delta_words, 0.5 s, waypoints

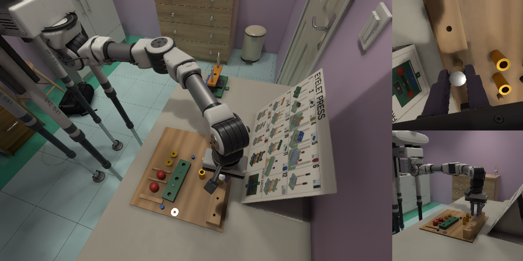R 55 539 212, 0 100 0, -96 0 27, 21. Base. Camera 639, -4 81 59, 100 5 0

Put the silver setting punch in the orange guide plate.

R right 20 up 95 away 83 cw 1 close 21
